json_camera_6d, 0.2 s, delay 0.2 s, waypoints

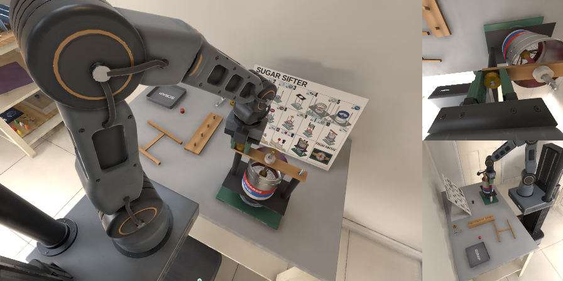R 86 10 617, -4 62 78, 91 35 -23, 28. Base. Camera 741, 5 -62 -78
{"arm": {"position": [0.086, 0.010, 0.617], "rotation": [0.412, -0.703, 0.580, 0.910, 0.347, -0.227], "gripper": 0.028}, "base": [0.000, 0.000, 0.000]}

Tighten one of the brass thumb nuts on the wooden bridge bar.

{"arm": {"position": [0.086, 0.010, 0.617], "rotation": [0.791, -0.458, 0.405, 0.610, 0.640, -0.467], "gripper": 0.000}, "base": [0.000, 0.000, 0.000]}
